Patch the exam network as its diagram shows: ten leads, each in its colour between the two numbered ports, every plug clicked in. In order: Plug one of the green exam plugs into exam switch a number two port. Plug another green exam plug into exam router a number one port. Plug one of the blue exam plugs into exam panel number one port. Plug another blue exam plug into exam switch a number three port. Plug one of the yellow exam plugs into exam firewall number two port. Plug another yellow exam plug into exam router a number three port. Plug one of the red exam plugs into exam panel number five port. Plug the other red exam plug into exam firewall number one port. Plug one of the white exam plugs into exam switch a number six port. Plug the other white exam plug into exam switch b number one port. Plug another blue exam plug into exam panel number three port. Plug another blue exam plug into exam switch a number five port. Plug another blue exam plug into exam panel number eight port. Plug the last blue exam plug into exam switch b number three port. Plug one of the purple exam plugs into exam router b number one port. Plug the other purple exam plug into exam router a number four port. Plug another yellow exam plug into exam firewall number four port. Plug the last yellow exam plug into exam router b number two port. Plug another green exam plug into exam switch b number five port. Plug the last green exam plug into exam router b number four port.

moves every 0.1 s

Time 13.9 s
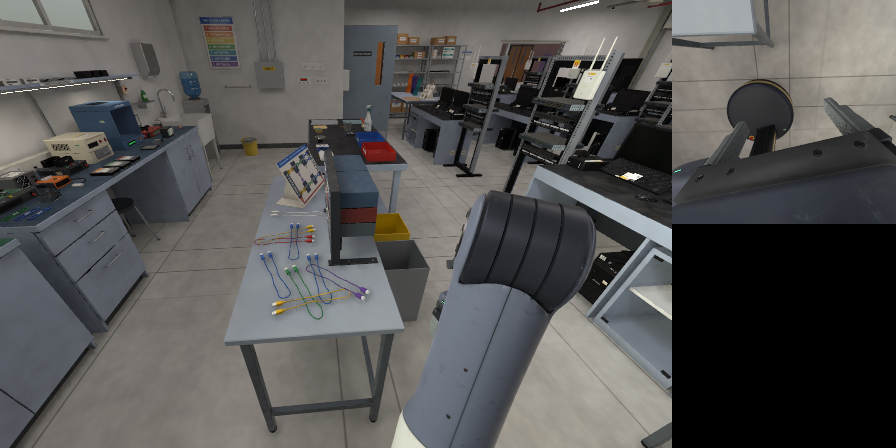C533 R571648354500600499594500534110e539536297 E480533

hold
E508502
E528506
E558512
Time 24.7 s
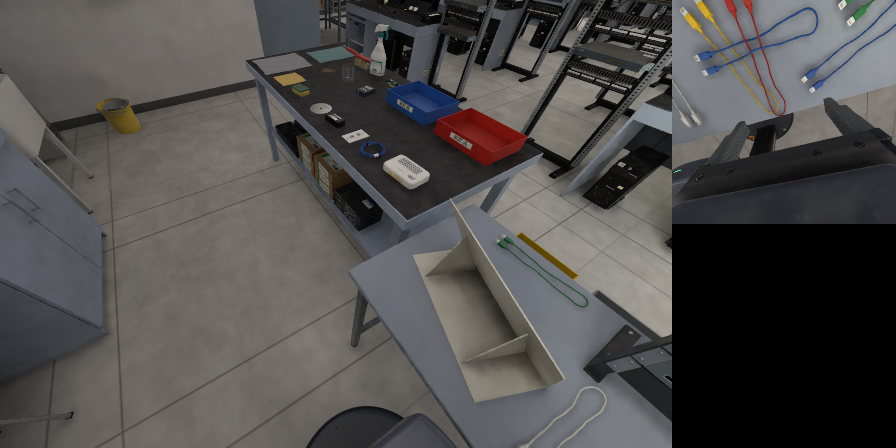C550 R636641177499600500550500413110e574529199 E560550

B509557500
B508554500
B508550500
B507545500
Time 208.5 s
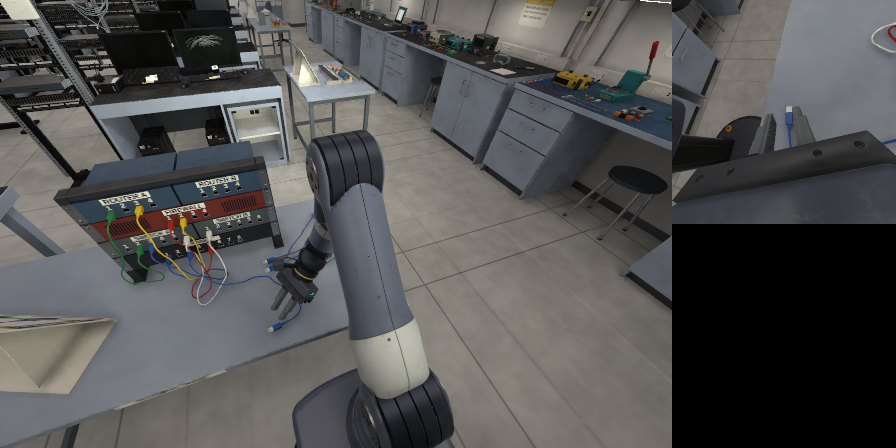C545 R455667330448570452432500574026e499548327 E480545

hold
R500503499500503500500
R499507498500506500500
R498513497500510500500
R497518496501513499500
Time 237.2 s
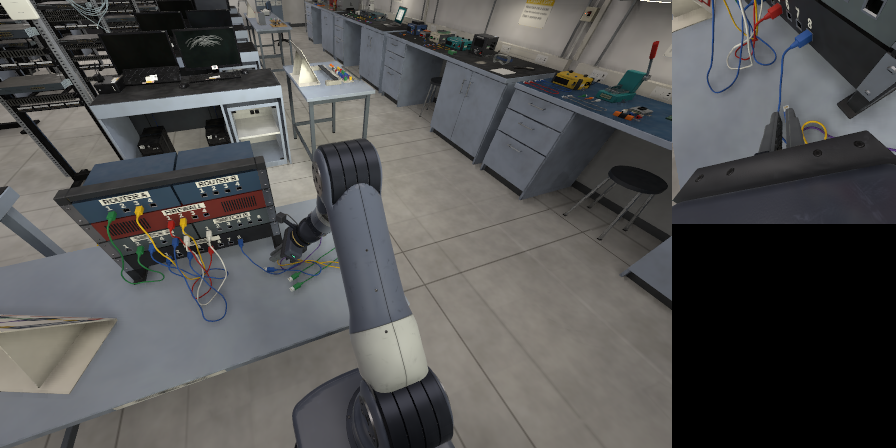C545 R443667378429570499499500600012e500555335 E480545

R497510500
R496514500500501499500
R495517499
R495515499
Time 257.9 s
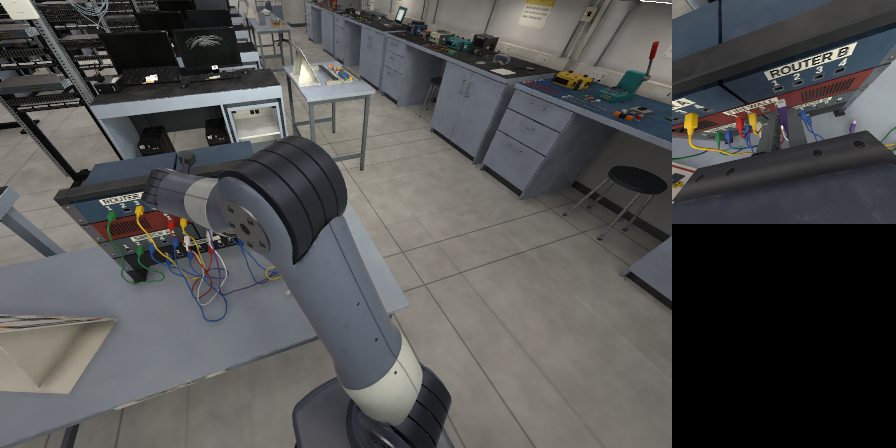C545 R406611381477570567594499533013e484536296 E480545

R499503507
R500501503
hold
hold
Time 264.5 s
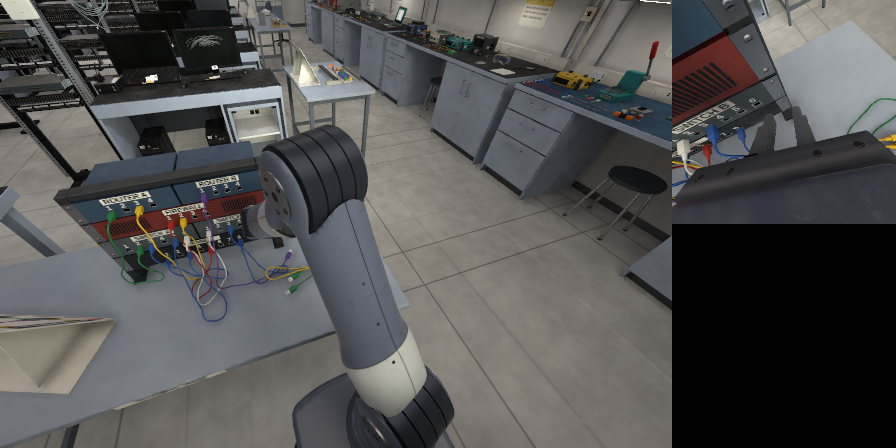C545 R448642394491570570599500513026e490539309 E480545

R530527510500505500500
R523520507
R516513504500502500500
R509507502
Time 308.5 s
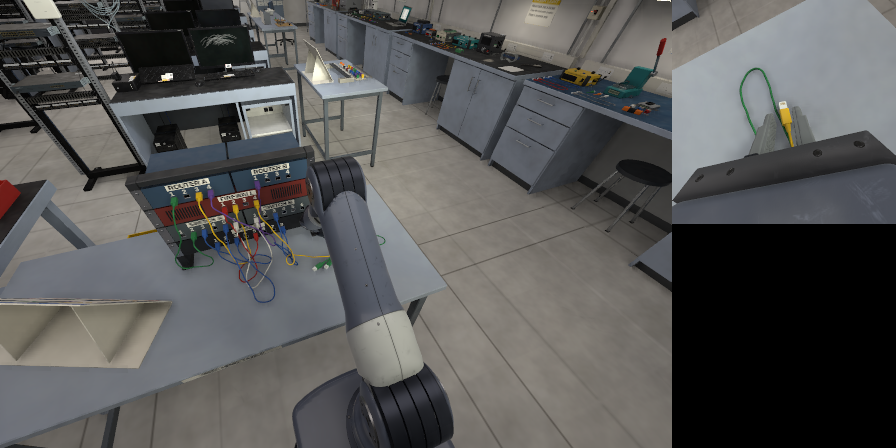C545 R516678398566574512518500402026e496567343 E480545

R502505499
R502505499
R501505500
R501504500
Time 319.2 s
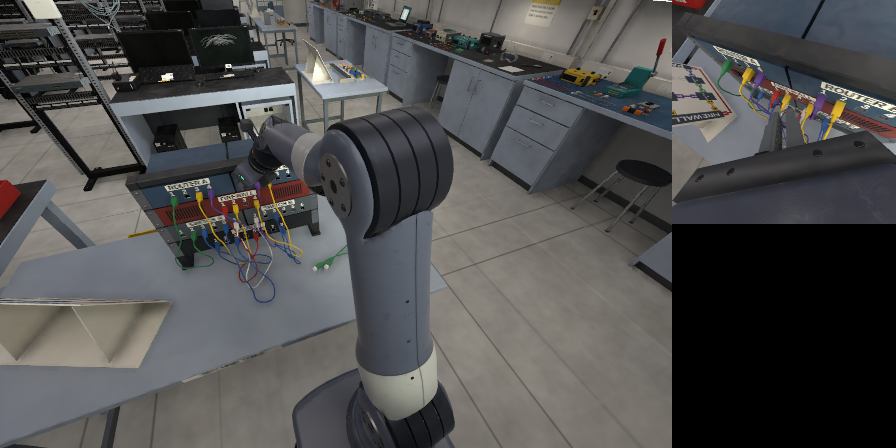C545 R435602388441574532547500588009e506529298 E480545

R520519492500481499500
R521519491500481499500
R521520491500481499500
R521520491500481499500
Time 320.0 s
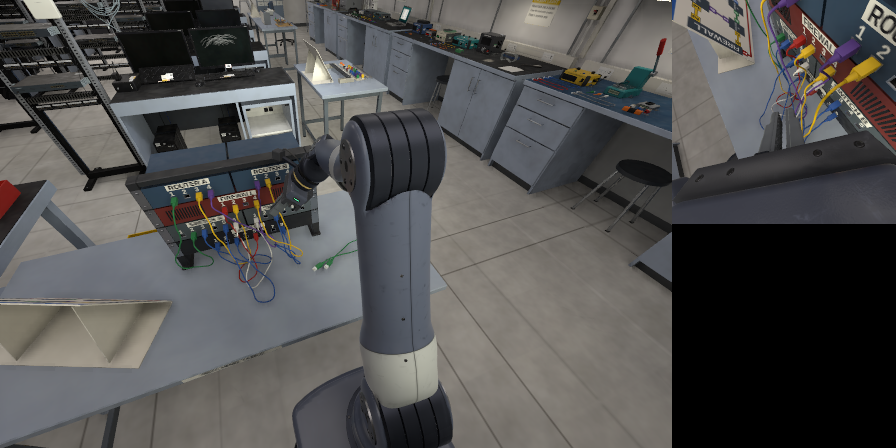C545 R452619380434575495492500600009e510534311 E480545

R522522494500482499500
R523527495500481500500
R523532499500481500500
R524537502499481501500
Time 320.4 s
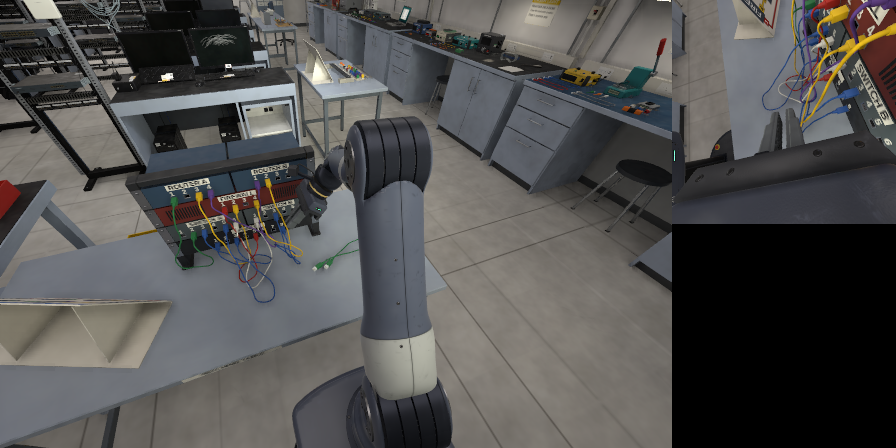C545 R462632379438575477465500594009e512540321 E480545

R524540505499482501500
R526543506499482501500
R525543506499482502500
R525543506499482502500
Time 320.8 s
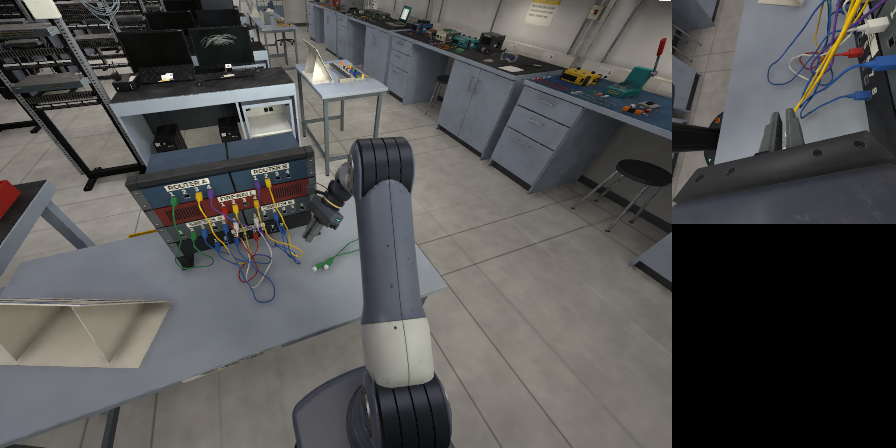C545 R473651382445572459440500580009e513555337 E480545

R524541506499482501500
R523537505499484501500
R518528503499488501500
R512519502500492501500
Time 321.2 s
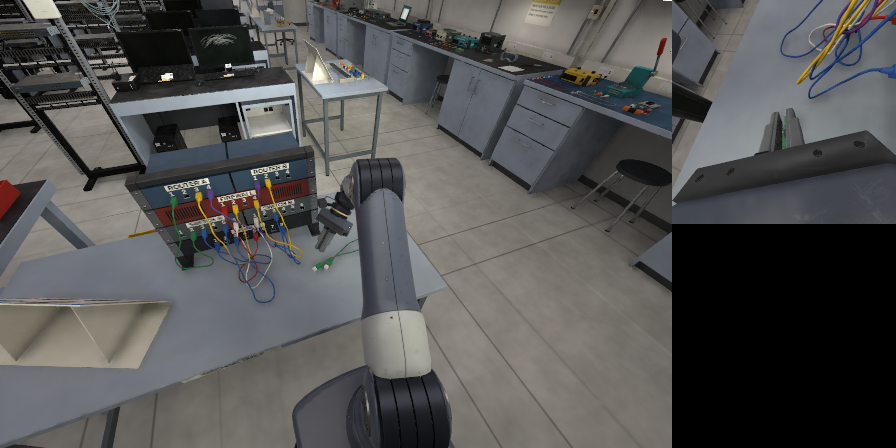C545 R482665384454571446424500565009e515571349 E480545

R507510501500495500500
R503504500
hold
hold
hold
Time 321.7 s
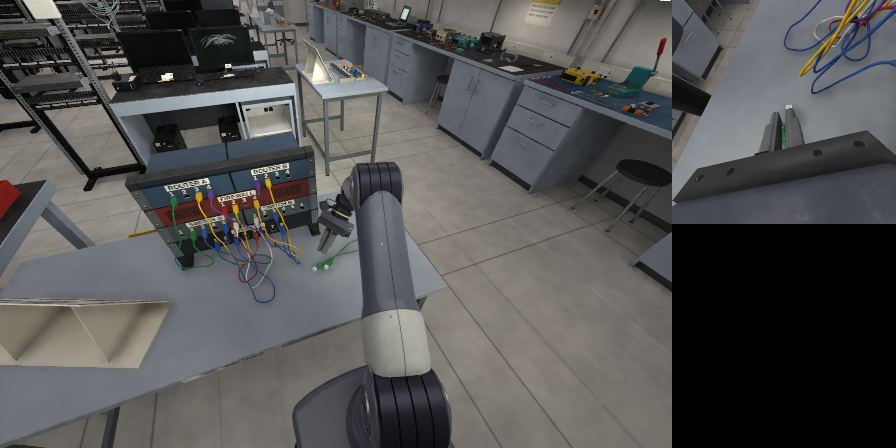C545 R483667385455571445423500563009e515574350 E480545

hold
hold
R499499500
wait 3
R499504497501503499522
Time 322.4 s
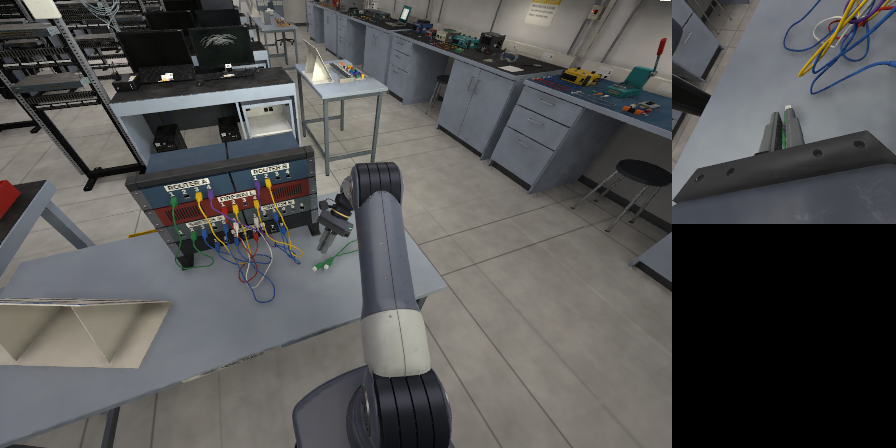C545 R482667385455571445423500563009e515574350 E480545

R497509495502506498500
R494514493503509497500
R492519491504512497500
R493520491504512497500
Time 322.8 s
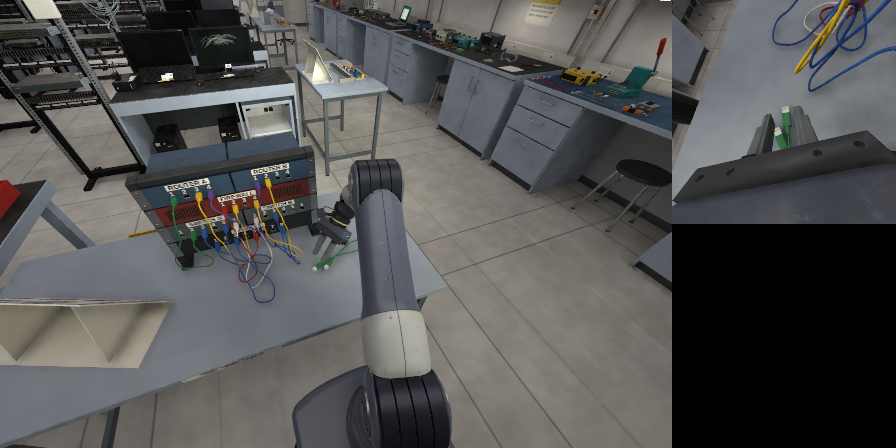C545 R480673382452574454432501573031e515571349 E480545

R495518493504510497500
R497516496502506498500
R500513498501502499494
R503508501
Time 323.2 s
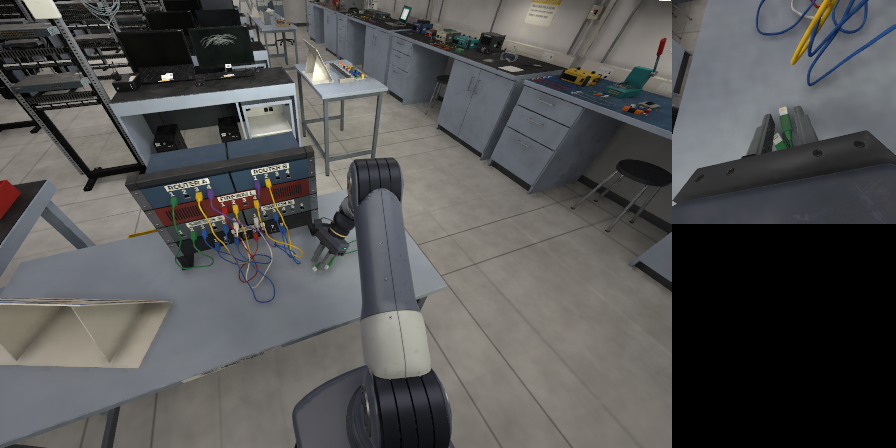C545 R478681380450577461439500579027e514571349 E480545

R505504503500500500495
R506501504
R505499503
hold
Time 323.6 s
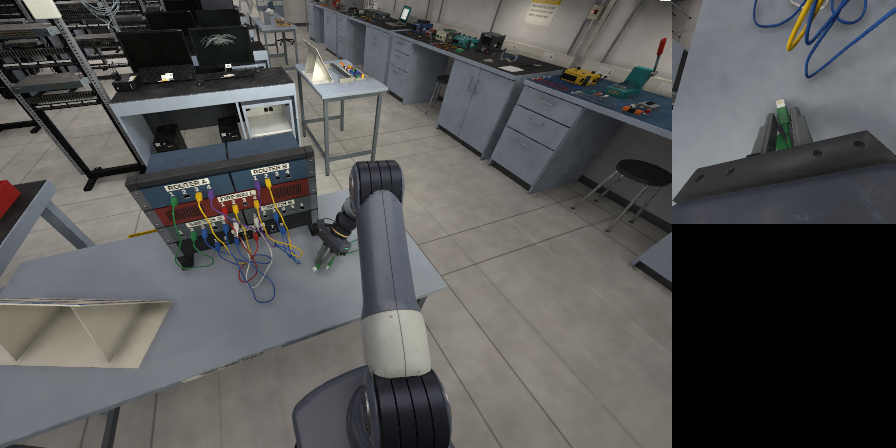C545 R480682382450577461439500579022e515572350 E480545

hold
R501500499500500500478
hold
hold
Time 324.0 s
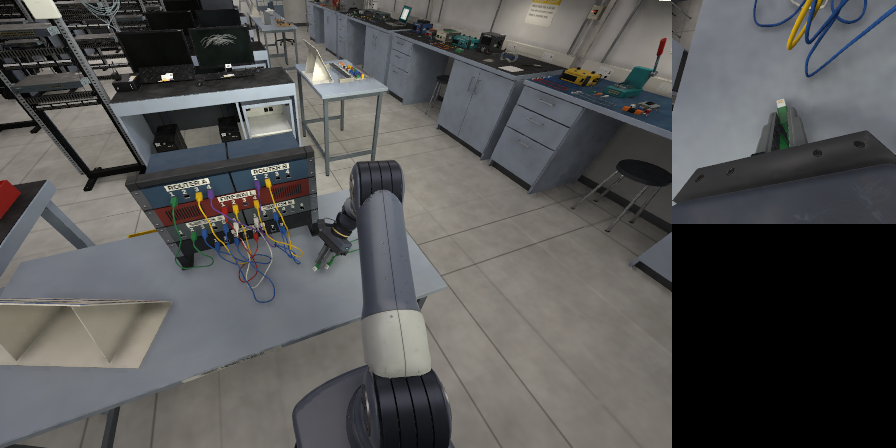C545 R481682382450577461439500579014e515573350 E480545

hold
hold
hold
R500495499
R500490499501501500500
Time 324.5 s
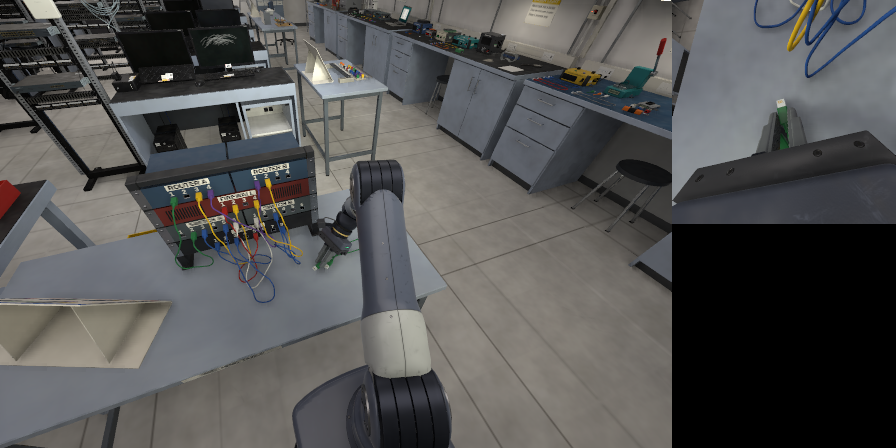C545 R481681382450577461439500579013e515572349 E480545

R499483499501502500500
R496476499501504499500
R492470499501507498500
R488468499501511497500
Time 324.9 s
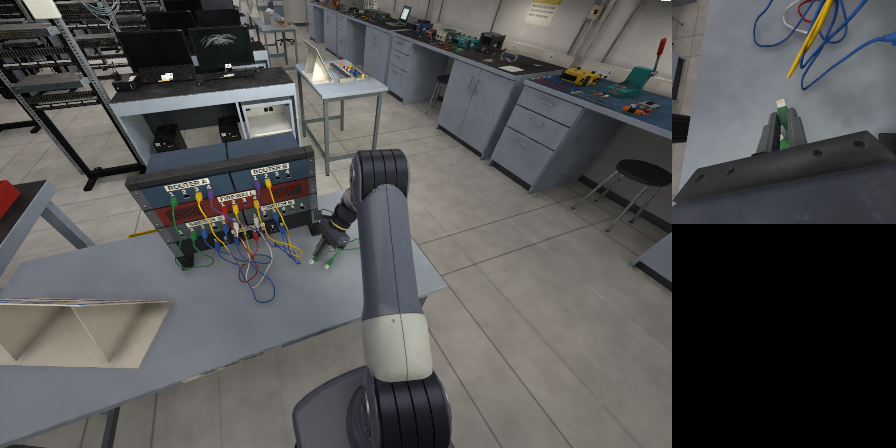C545 R478670382448579467446500584013e515564345 E480545

R485466499502515496500
R483466498502517496500
R483467498502517496500
R482467498502517496500
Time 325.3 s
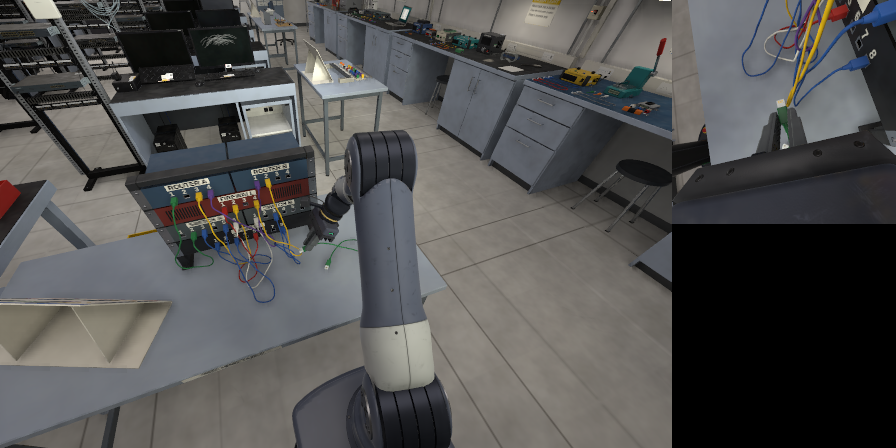C545 R470656382448583483469500595013e512550333 E480545

R483466498501517495500
R483466498501517495500
R485469498501516496500
R487474498501513496500
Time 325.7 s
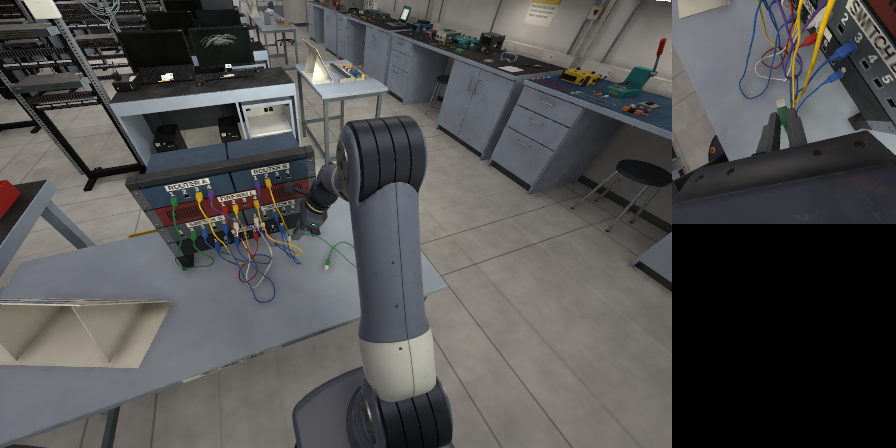C545 R463642381451587497494500600013e509540320 E480545

R491481499500510497500
R495488499500506499500
R498494499500503500500
hold
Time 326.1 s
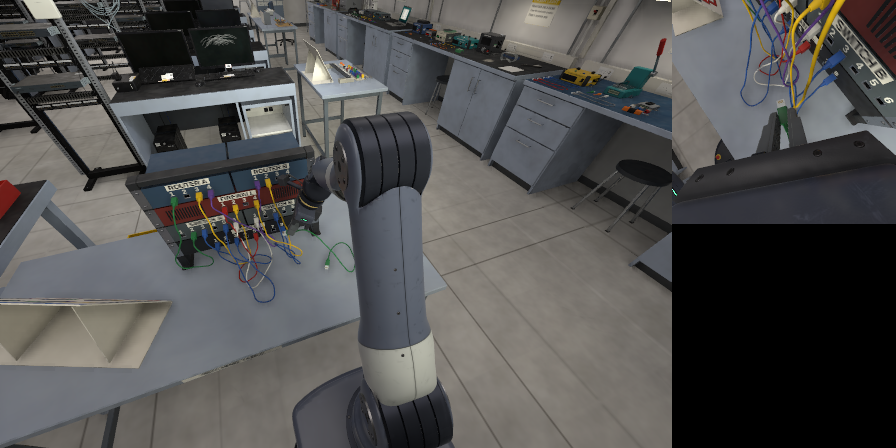C545 R461638381453588501502500600013e508537315 E480545

hold
hold
B498497500
B493487500
B487473499
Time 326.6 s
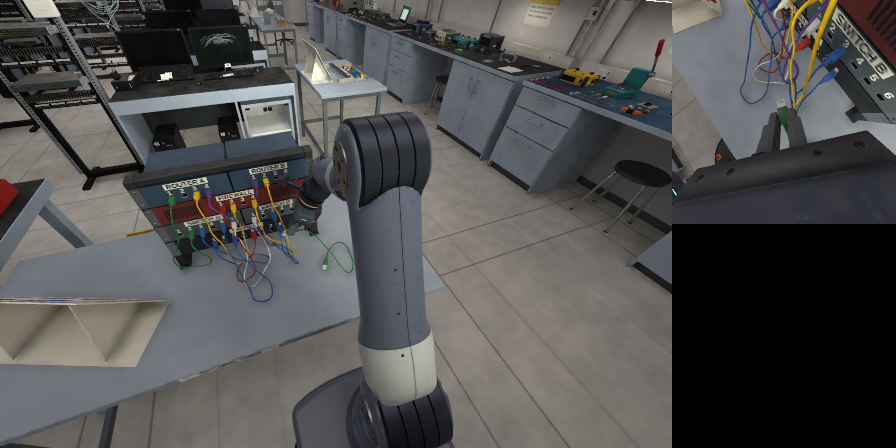C545 R462638381453588501502500600013e508536315 E480545

B481461499
B477453499
B475448499
B476450498
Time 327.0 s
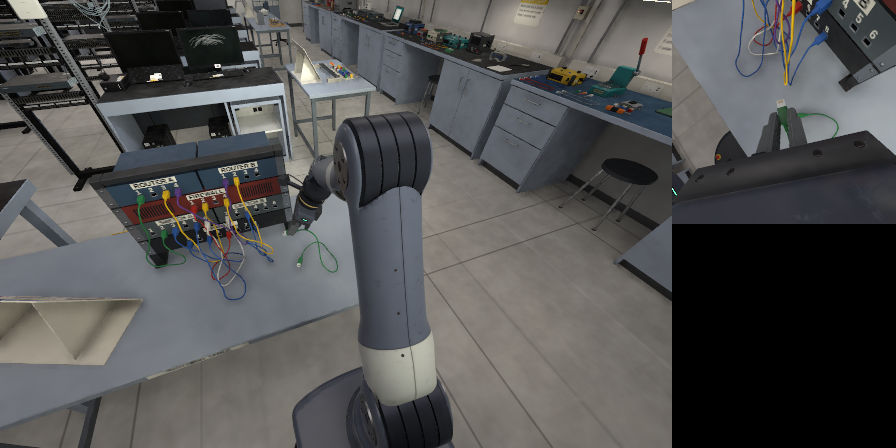C545 R461638381453588501502500600013e505537315 E480545

B478455498
B482464499
B488476500
hold
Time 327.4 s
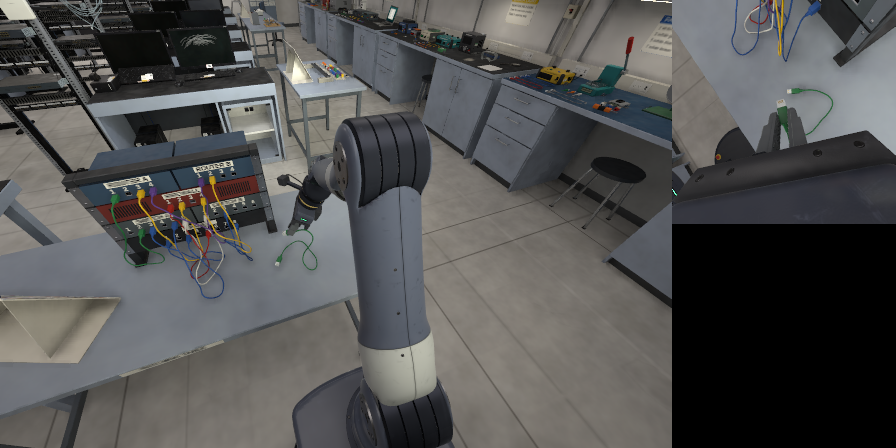C545 R461638381453588501502500600013e507537315 E480545

hold
R497500500500500499500
hold
hold
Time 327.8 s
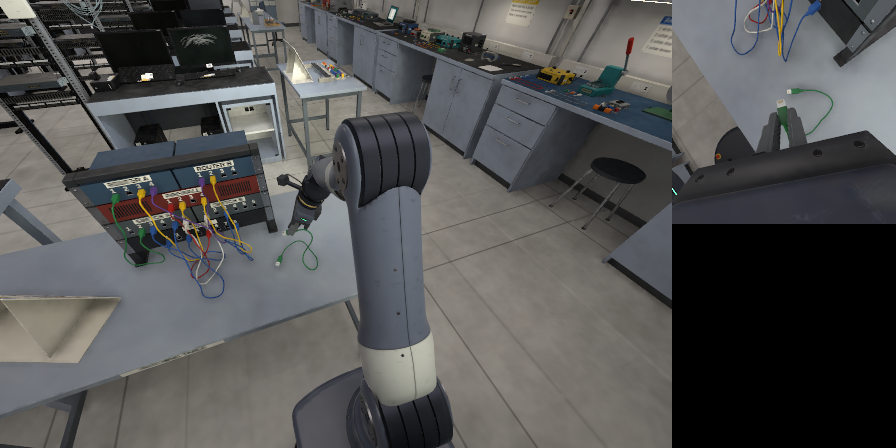C545 R461638381453589501502500600013e508537315 E480545

hold
hold
R498499501500502500500
R494499502500504500500
R489499504500508500500
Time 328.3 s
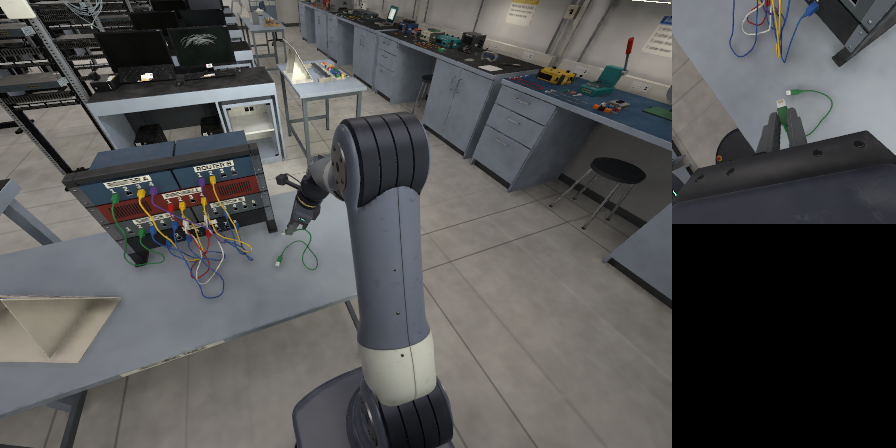C545 R460638382454589502504500600013e508537315 E480545

R484499507500512501500
R480499509501515501500
R477499510501517501500
R476499510500517501500
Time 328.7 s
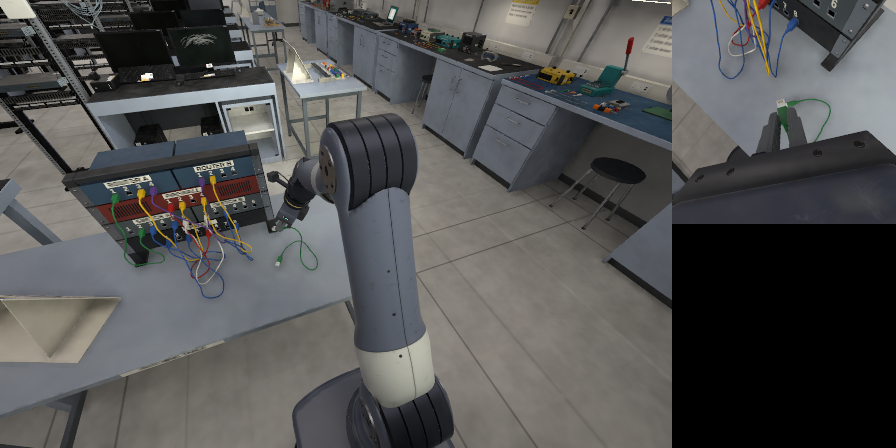C545 R451638386454588513526499597013e504537314 E480545

R476499510500517501500
R477500510500517500500
R477499510500518500500
R477499510500518501500
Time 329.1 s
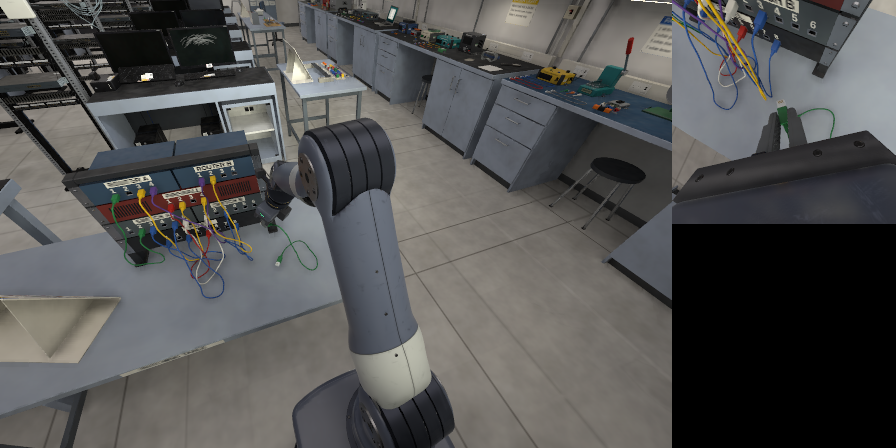C545 R440638390459588524550500587013e498539314 E480545

R477499510501518501500
R477499510501518501500
R478498510501517501500
R480500509501517501500
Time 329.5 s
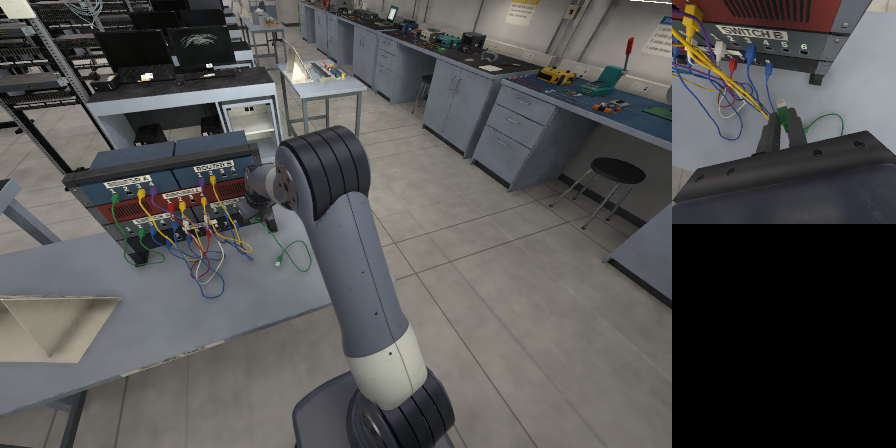C545 R430638395466588535571499570013e491542315 E480545

R484501507503516502500
R489502505506515504500
R493502504508514505500
R497503503510514506500
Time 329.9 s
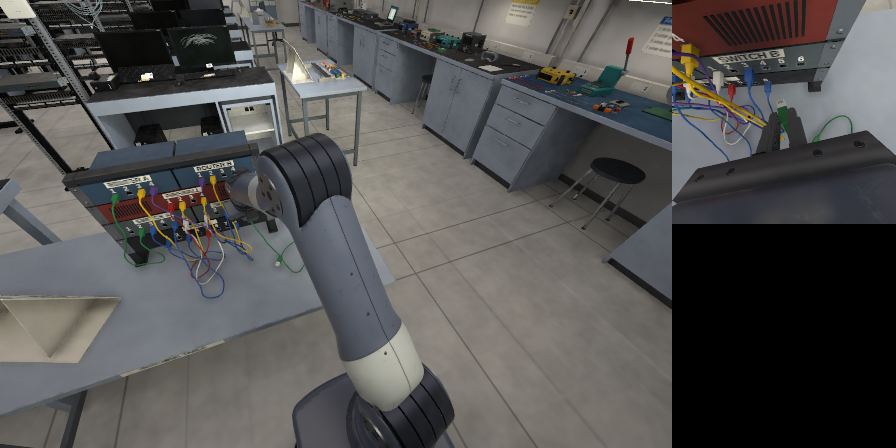C545 R425639398472583548585498552013e486544314 E480545

R498503502511513506500
R498504504509510506500
R497506507507508505500
R496509512505506503500
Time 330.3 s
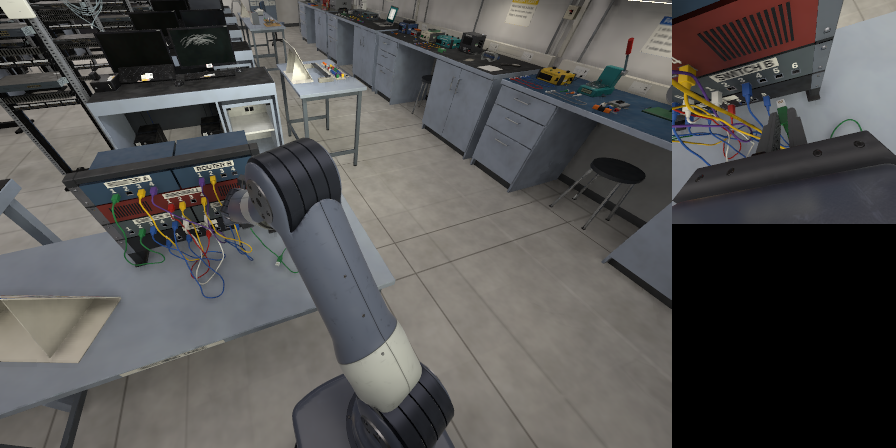C545 R423642400474573563593500538013e482545314 E480545

R495509516503504502500
R495510518
R495508517
R497505512501500500500
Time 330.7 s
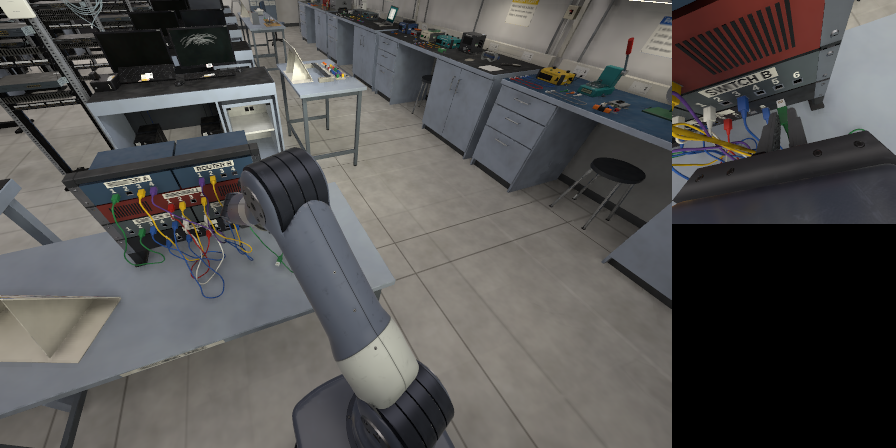C545 R420646407476571566594500535013e479551319 E480545

R499503507
R500500503
R501499501
hold
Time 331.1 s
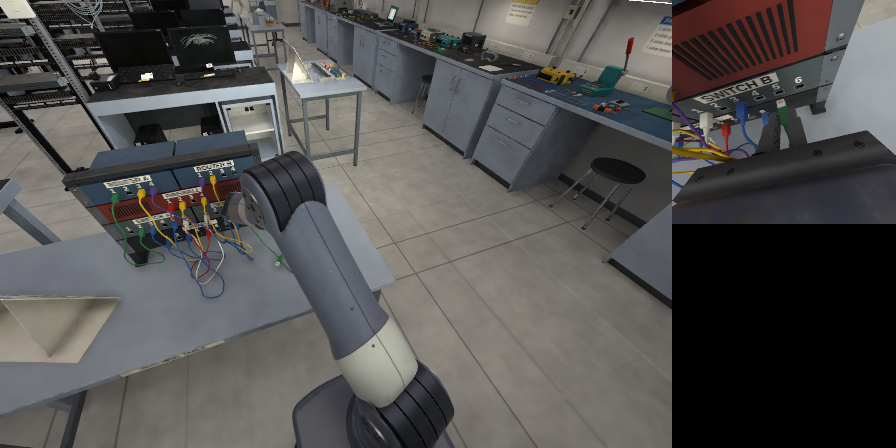C545 R419647410476571567594500535013e478553320 E480545

hold
hold
hold
R502498499
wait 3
R501499501
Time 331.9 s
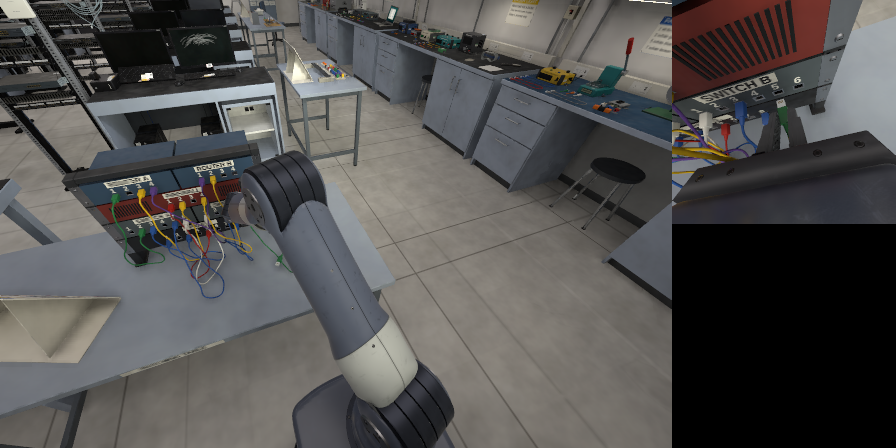C545 R420647410476571567594500535013e478553320 E480545

R500499502
R500499503
R499498503
R499498504
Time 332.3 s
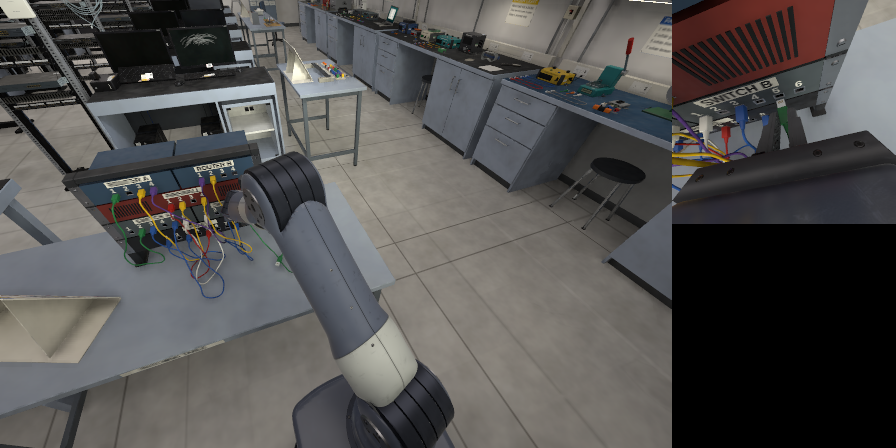C545 R419647411476571567594500535013e478554321 E480545

R499499504
R500499504
R500499503
R499498503
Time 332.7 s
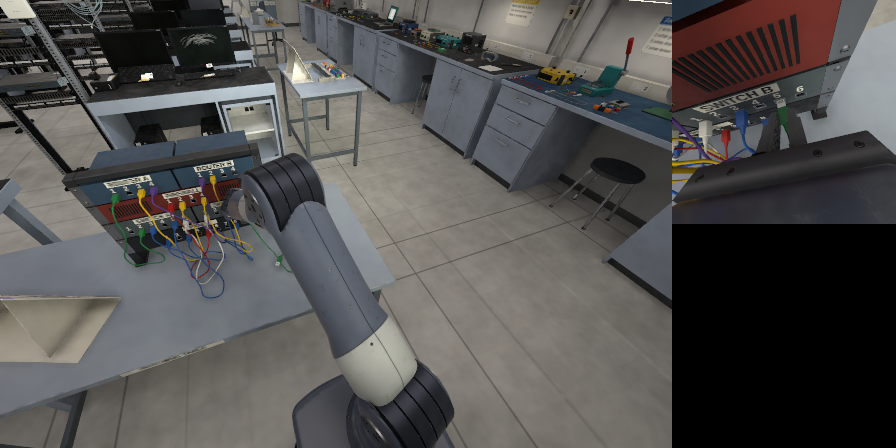C545 R418647413476571566594500535013e477555322 E480545

R499498503
R499499504
R499499505
R499499506
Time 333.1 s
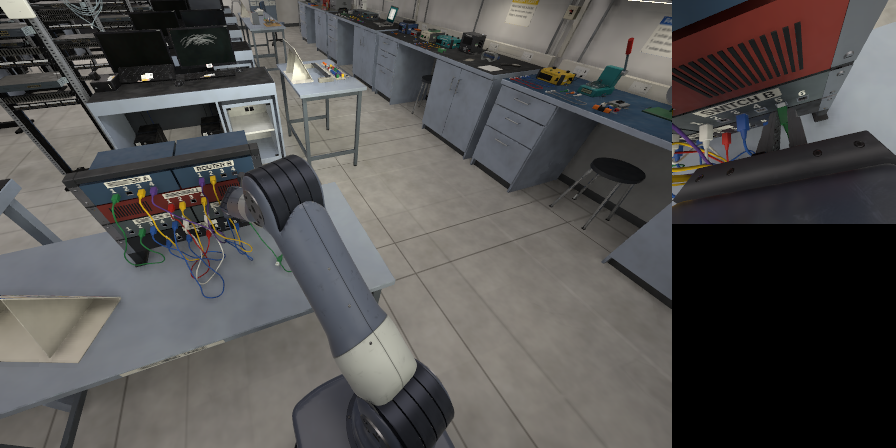C545 R418647415476571566594500535013e477556323 E480545

R499499506
R499499507
R498499508
R498499509
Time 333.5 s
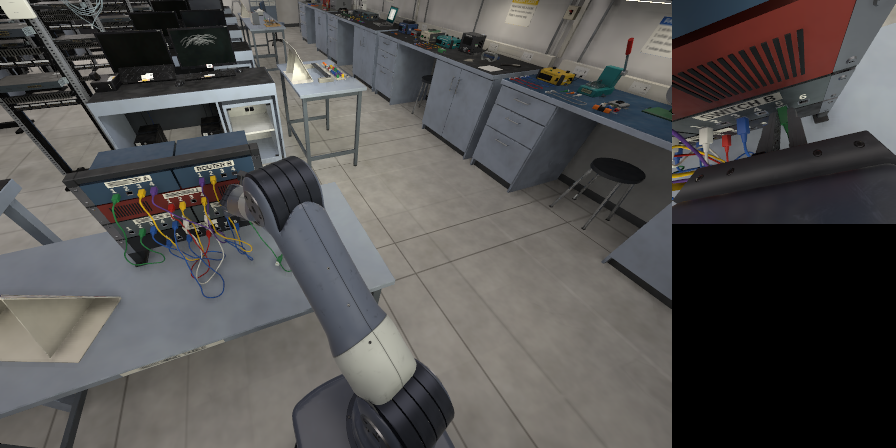C545 R417647416476571566594500535013e476557324 E480545

R498499508
R501499500500500500500
R501499500501500500500
hold
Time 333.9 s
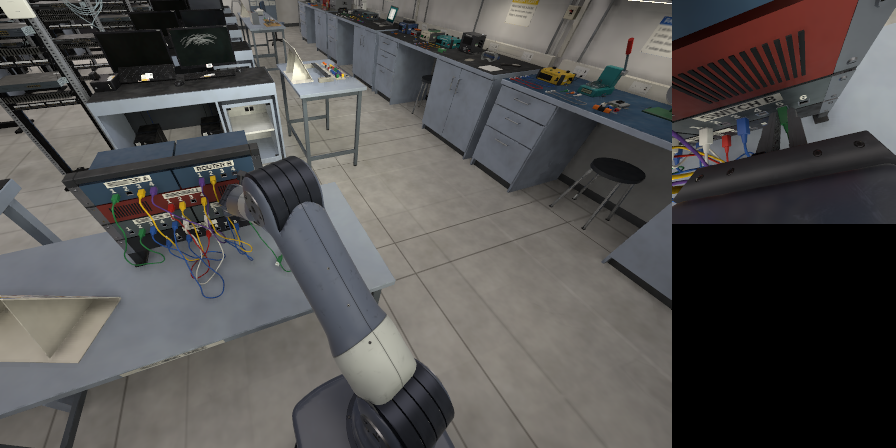C545 R417647416476571566594499534013e477557324 E480545

hold
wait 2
R502499500501500501500
R503499498
hold
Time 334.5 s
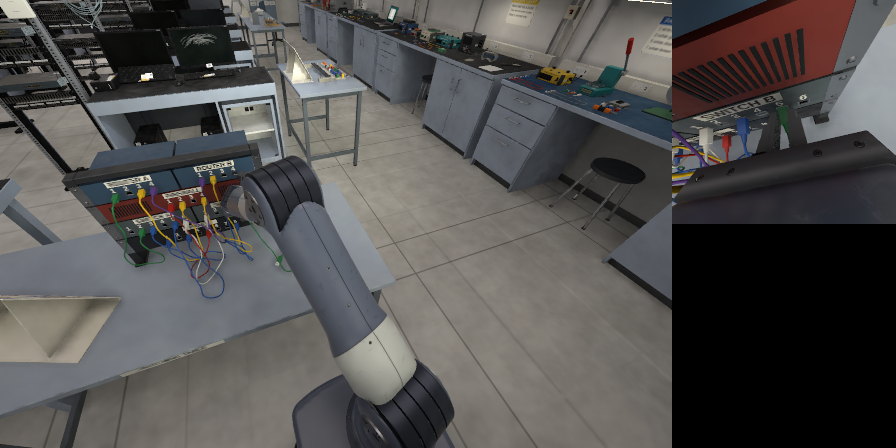C545 R417647416475571566594500535013e477557324 E480545

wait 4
R501499499500500500500
hold
hold
hold
R502499499500500500515
R502499499500500500508
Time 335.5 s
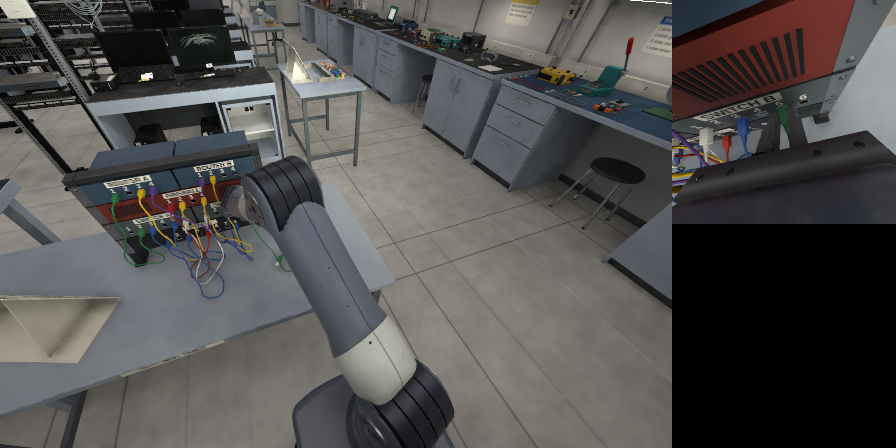C545 R417647416475571566594500535018e477557324 E480545

hold
hold
R501498498
R502496495
R504493492500500500505
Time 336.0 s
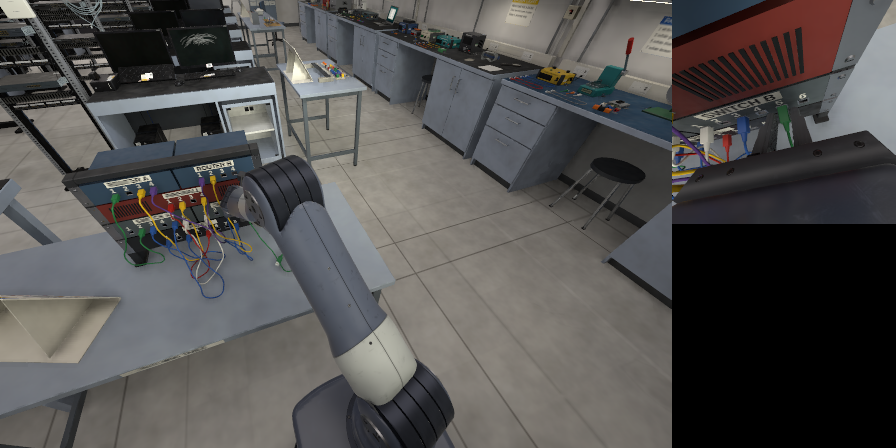C545 R417646415475570567594500535021e477556323 E480545

R506489487
R506485484
R506482481499498499500
R505479480498496499483
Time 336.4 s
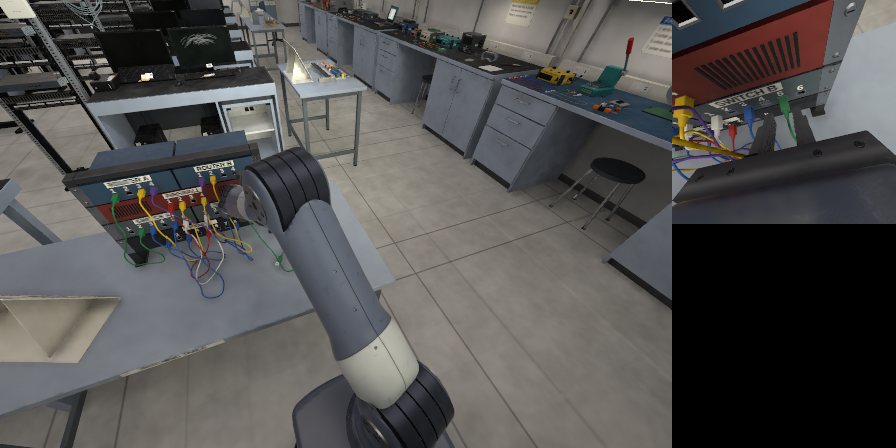C545 R419641408475571566593500536026e480550318 E480545

R503474478498492499500
R500471477497489497500
R498468477495486496500
R497468477494484496500
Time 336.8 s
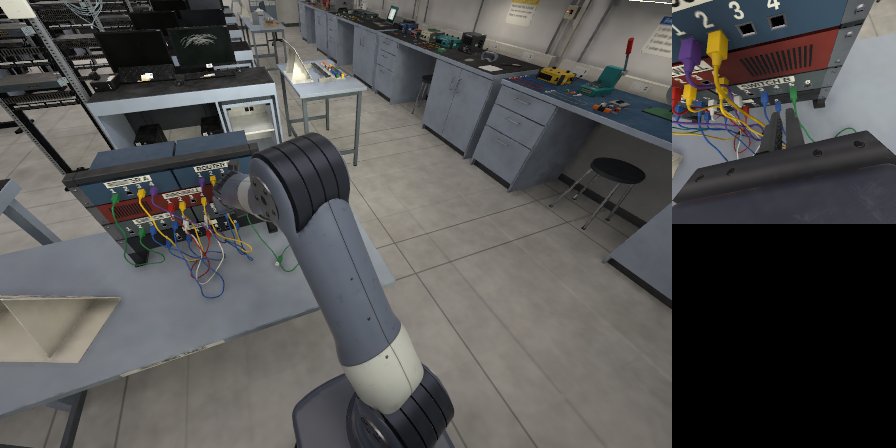C545 R419629399468575558587498550009e486541310 E480545

R496466476495483497500
R496468477495483497500
R497471479495485497500
R498476483496488498500
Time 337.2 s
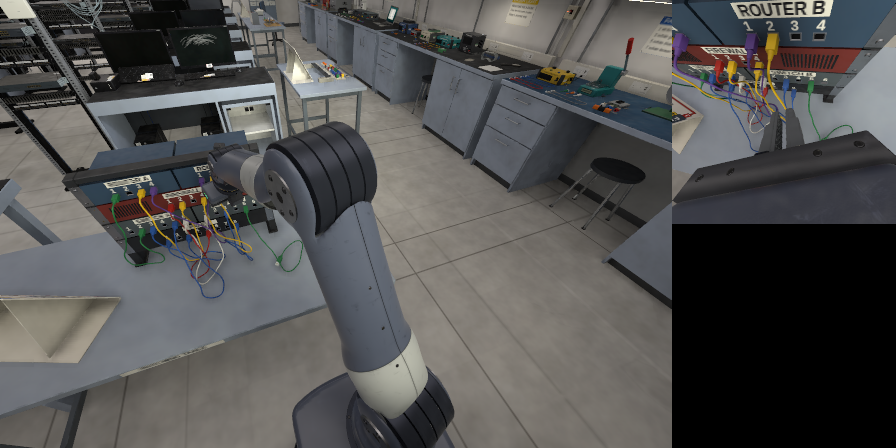C545 R417615389460581543572499570009e492536304 E480545

R499483488497491498500
R499489493498494499500
R500496497
hold
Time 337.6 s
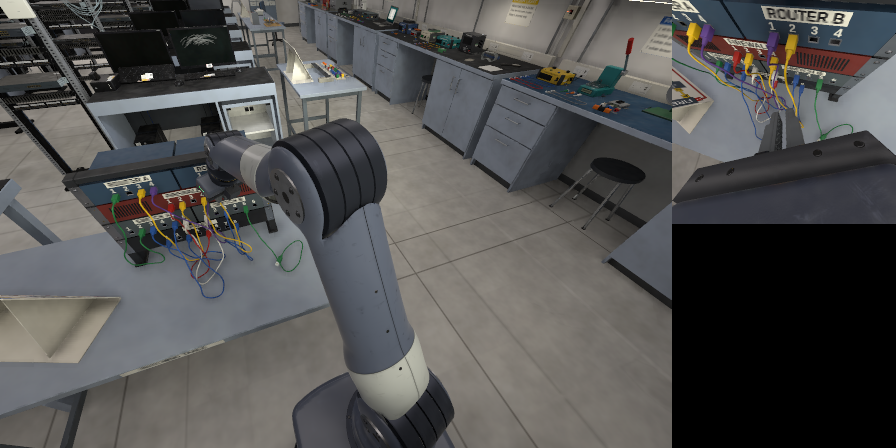C545 R417610386457583537565500576009e494534303 E480545

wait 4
R501500500
hold
hold
hold
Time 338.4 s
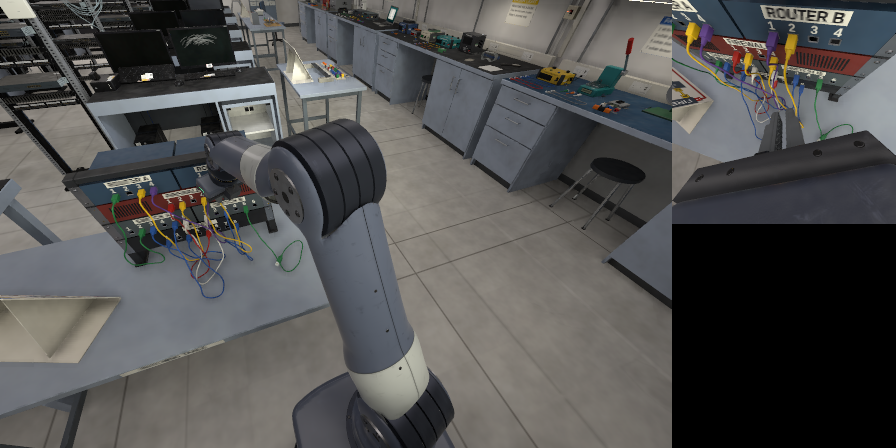C545 R417611386457583537565500576009e494535303 E480545

B503500500
B514500501
B529499501
B539499502
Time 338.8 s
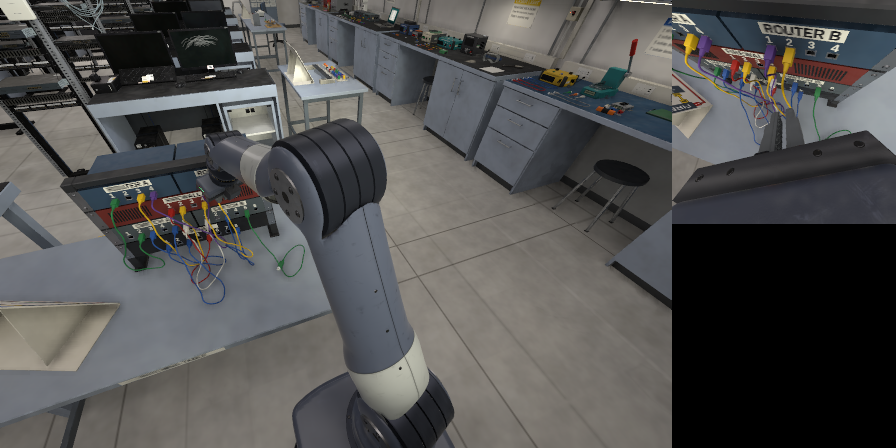C545 R416610386457583537565500576009e494535301 E480545

B540499502
B531499501
B514499500
hold
